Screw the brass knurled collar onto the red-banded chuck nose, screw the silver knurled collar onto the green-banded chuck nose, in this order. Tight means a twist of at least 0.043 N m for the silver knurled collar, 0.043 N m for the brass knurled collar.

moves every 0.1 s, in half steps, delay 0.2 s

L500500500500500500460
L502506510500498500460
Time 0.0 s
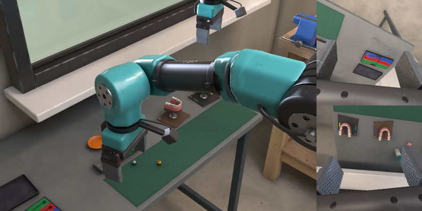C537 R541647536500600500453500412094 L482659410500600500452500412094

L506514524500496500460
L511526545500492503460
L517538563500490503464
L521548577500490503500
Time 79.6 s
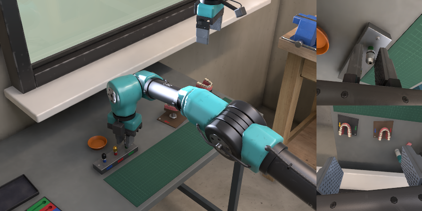C537 R541647536500600500453500412094 L474717493498600500597502475022

L500498500500408500500
L500500500500446500500
hold
hold
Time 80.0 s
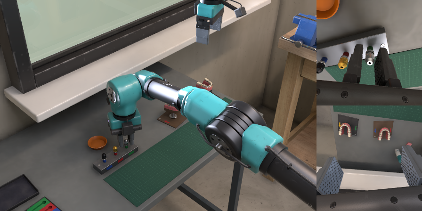C537 R541647536500600500453500412094 L474717493498600500593502537022

L500502500500500500487
hold
hold
hold
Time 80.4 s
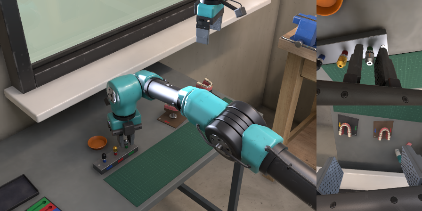C537 R541647536500600500453500412094 L474717493498600500593502537014

hold
L498500499500502500495
hold
hold
L498500499499544502500
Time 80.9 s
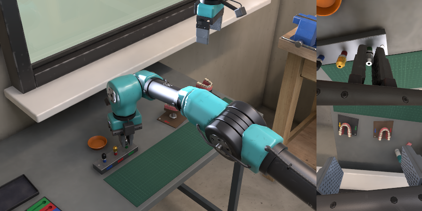C537 R541647536500600500453500412094 L474717493498600500593502536013

L498500499499588502500
L498500499499602502500
L497500497497606500500
L496500499496608502500
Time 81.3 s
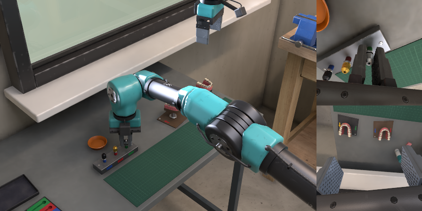C537 R541647536500600500453500412094 L474717493498600501599502486013

L496500499497606503500
L496500499499606502500
L494500500499606502500
L493500499499608502500
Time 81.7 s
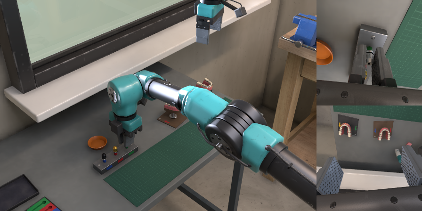C537 R541647536500600500453500412094 L475717493498600500560501420013

L493500499499608502500
L493500502499606502500
L493500502499606502500
L493500502500606503500
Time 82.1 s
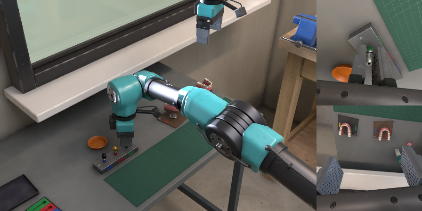C537 R541647536500600500453500412094 L474718492499600499474499403014

L496500502500606503500
L496500502499606502500
L496500502497606503500
L496500502497608503500
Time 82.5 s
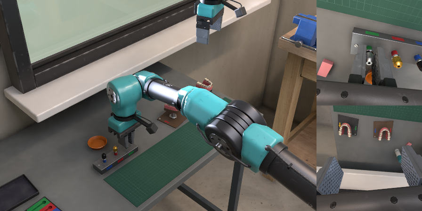C537 R541647536500600500453500412094 L474718492499600500413499451013

L496500502499606502500
L496500502499608502500
L496500502499608502500
L496500502499608502500
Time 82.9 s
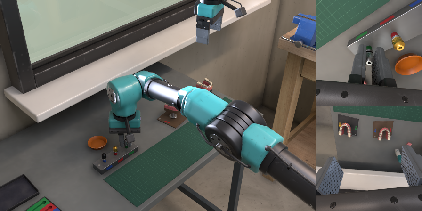C537 R541647536500600500453500412094 L474718492498600500404498527013

L496500502499608502500
L496500502499606502500
L496500502499606502500
L496500502499608502500
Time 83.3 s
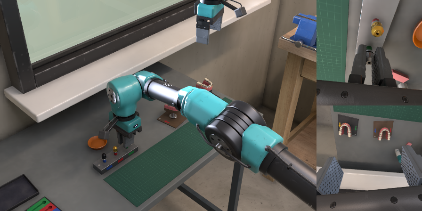C537 R541647536500600500453500412094 L474718492499600500452500588013

L496500502499606502500
L496500502499608502500
L496500502499606502500
L496500502499608502510
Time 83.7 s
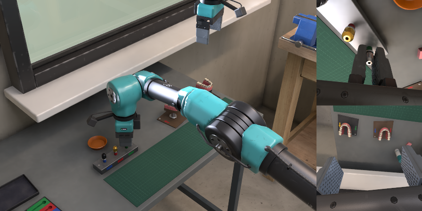C537 R541647536500600500453500412094 L474718492499600500519501598013

L496500502500580503509
L499500502500536503500
L500498500500508500500
hold
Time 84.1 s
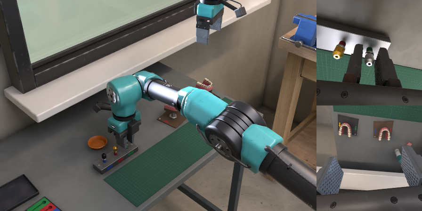C537 R541647536500600500453500412094 L474718493497600500569502572022

L500500500500472500500
L500500500502430501500
L500500500503402500500
L500500500503396500500
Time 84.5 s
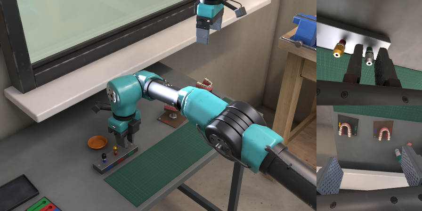C537 R541647536500600500453500412094 L474718493497600500549501587022

L500502500503396500500
L500500500503394500500
L500498500503396500500
L500500500501394498500
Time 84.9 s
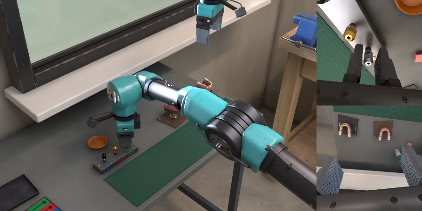C537 R541647536500600500453500412094 L474718493497600500473499596022

L500500500501394498500
L500500500503396500500
L500498500503394500500
L500500500503394500500
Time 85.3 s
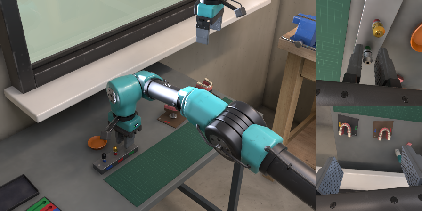C537 R541647536500600500453500412094 L474717493497600500412498548022

L500502500503394500500
L500500500503394500500
L500500500501396498500
L500498500501394498500
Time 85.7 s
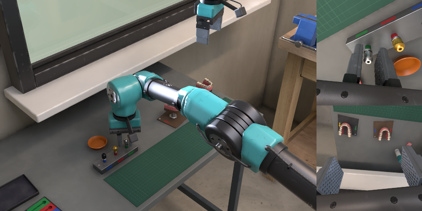C537 R541647536500600500453500412094 L474718493497600500405498470022

L500500500503394500500
L500500500503396500500
L500500500503394500500
L500500500503394500500
